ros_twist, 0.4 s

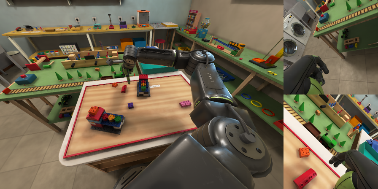R 576 -276 111, -1 -1 -100, 97 -25 0, 83, tips 15 -2 124, 23 95 126, 6 96 125, -10 40 65, -21 40 59. L 548 374 130, -4 -1 -100, -99 -16 4, 33, tips 15 -14 110, 15 -80 111, 6 -44 74, -10 -41 66, -22 -40 59. Base. Head -36 45. Camera 88 -47 486, 57 -41 -71, -58 -81 0

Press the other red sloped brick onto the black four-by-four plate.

right_twist: {linear: {x: 0.021, y: 0.063, z: -0.092}, angular: {x: 0.00, y: 0.00, z: -0.81}}
right_gripper: {position: 0.082}
right_thumb: {thumb_x: 0.000, thumb_y: 0.000, thumb_z: 0.000}
right_index: {index_x: 0.000, index_y: 0.000, index_z: 0.000}
right_middle: {middle_x: 0.000, middle_y: 0.000, middle_z: 0.000}
right_ring: {ring_x: 0.000, ring_y: 0.000, ring_z: 0.003}
right_little: {little_x: -0.001, little_y: -0.003, little_z: 0.002}
left_twist: {linear: {x: 0.000, y: 0.001, z: -0.001}, angular: {x: 0.00, y: 0.00, z: 0.00}}
left_gripper: {position: 0.034}
left_thumb: {thumb_x: 0.000, thumb_y: 0.000, thumb_z: 0.000}
left_index: {index_x: 0.000, index_y: 0.000, index_z: 0.000}
left_middle: {middle_x: 0.000, middle_y: 0.000, middle_z: 0.000}
left_ring: {ring_x: 0.000, ring_y: 0.000, ring_z: 0.000}
left_little: {little_x: 0.000, little_y: 0.000, little_z: 0.000}
cmd_vel: {linear: {x: 0.000, y: 0.000}, angular: {z: 0.000}}
head: {pan: 0.00, tilt: 0.00}
